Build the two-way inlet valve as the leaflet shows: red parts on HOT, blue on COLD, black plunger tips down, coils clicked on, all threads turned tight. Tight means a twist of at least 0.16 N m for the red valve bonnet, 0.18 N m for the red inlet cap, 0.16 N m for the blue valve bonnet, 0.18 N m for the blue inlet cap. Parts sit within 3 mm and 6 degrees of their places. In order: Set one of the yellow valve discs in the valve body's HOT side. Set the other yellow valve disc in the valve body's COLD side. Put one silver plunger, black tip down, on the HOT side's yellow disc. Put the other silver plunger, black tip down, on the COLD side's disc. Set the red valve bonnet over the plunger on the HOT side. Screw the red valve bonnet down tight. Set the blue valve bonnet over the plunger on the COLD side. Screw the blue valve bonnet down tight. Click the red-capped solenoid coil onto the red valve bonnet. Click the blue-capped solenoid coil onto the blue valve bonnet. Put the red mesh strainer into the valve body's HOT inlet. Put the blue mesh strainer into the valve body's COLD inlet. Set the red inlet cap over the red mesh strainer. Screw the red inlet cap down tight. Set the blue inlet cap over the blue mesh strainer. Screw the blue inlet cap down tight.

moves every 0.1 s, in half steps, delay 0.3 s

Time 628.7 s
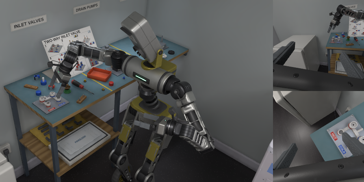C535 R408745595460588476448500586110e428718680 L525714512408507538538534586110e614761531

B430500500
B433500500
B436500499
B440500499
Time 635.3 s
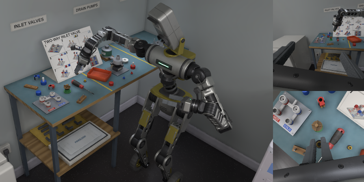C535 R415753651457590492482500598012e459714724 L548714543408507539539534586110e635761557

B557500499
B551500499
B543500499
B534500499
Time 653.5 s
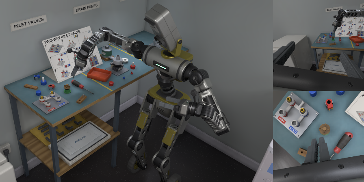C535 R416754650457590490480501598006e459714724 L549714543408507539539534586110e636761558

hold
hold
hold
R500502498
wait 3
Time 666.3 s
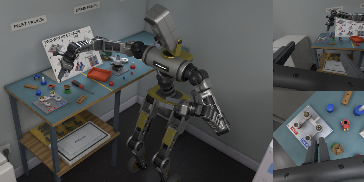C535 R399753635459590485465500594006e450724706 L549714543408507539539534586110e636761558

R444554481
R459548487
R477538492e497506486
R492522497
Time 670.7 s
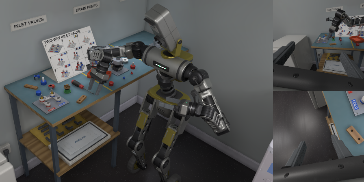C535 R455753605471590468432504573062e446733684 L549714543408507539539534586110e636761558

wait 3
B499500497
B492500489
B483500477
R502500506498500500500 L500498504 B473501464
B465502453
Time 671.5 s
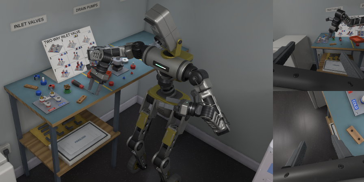C535 R454754606471590468432504574062e447733687 L548714543408507539539533586110e635761558

R500500502 B458502444
R500498502 B453502436
L500500502 B448503429
B445504425
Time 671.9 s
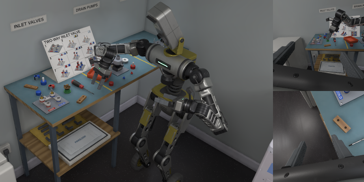C535 R457754625468590470440505580062e457733705 L544714553413507548547533581110e633761559

B443505422
B443505422
L500500500 B445504424
B448503428
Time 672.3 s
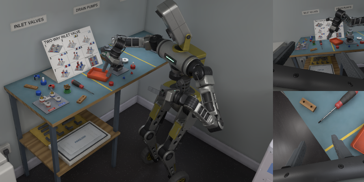C535 R472754670462590478460505592062e496733752 L540714579426507567565534568110e626761565

B452503433
L500500498 B457503441
B463502451
R498500498 L500500496 B471501461
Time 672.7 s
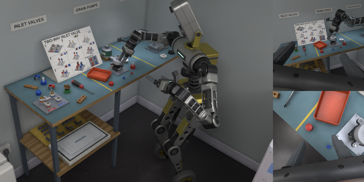C535 R495754707458590487482505598062e535733782 L541714604443507582579534552110e622761570

B480500472
B489500484
R498502496 L498502496
hold
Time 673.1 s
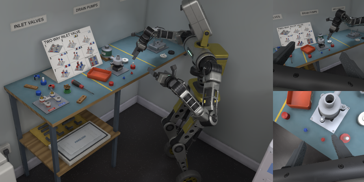C535 R513754726456590493494505600062e557733793 L545714618454507589585534541110e621761573

R498500498
hold
L502500502
hold
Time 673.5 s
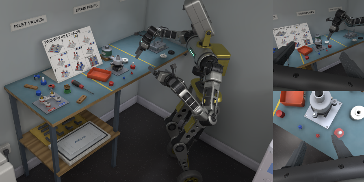C535 R516754729456590494497505600062e562733795 L545714620457507590586533539110e621761574

hold
R497518514499504490500
R494536529498508478500
R493548539500512472500
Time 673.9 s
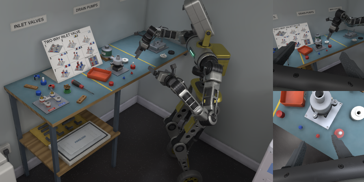C535 R516754729456590494497505600062e562733795 L545714620457507590586534539110e621761574

R493552543502512470500
R494554545501512468500
R493554543501512468500
R495558541502512470500
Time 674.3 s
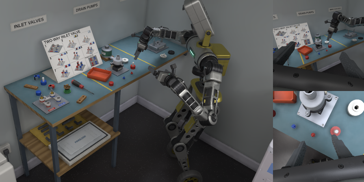C535 R515760735468595496503505600062e564734796 L545714620457507590586534539110e621761574

R495562537502512474500
R496562526503508484500
R497560512501504492500
R498554504
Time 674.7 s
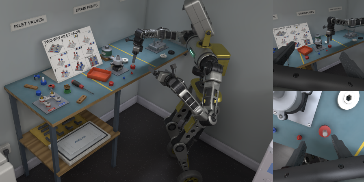C535 R513772744491600499513502599062e565736796 L545714620457507590586534539110e621761574

R500544502
R500526500
R500508500
hold
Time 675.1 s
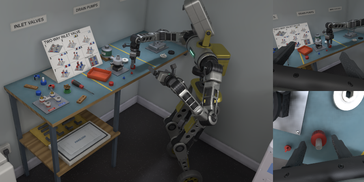C535 R513785747500600500517500598062e566739795 L546714620457507590586534539110e621761574

hold
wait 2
R500498500
hold
hold
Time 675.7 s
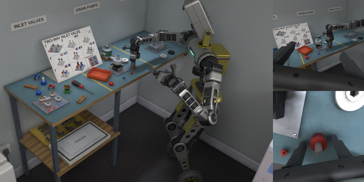C535 R513788748500600500517500599062e566740796 L546714620457507590586534539110e621761574

hold
R500500500500500500466
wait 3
R500484500
R500454502502498500500
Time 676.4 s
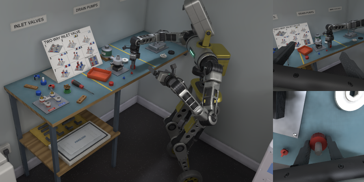C535 R513788748500600500517500599038e566740796 L546714620457507590586534539110e621761574

R503432516504486504500
R509426539507466509500
R515430559511450513500
R518438571515442515500
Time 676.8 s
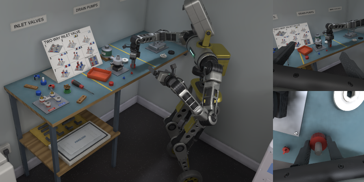C535 R513784748499600500517500599038e566739796 L545714620457507590586534539110e621761574

R518442575517438515500
R518442577519436512500
R518442577523436512500
R518442577527436512500
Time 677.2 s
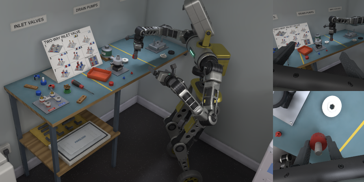C535 R516767761487599508479490597038e576727806 L545714620457507590586534539110e621761574

R518442575529438510500
R518444573529442508500
R515450565527450506500
R512462549522460504500
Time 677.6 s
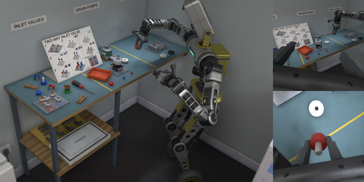C535 R520755778472595516439470573038e592717814 L546714620457507590586534539110e621761574

R506476530514474503500
R501490514
hold
hold
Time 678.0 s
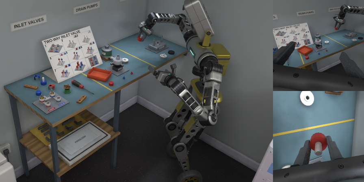C535 R523746789463590521422457545038e602710816 L546714620457507590586534539110e621761574

hold
hold
B501500501
B505500506
B512500517
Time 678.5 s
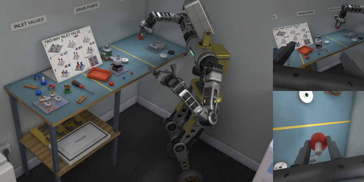C535 R523744791461590521420456540038e604709816 L546714620457507590586534539110e621761574

B522501530
R498502496 L498502498 B531501541
R496500496502498498500 L498502496 B539502551
B545502560
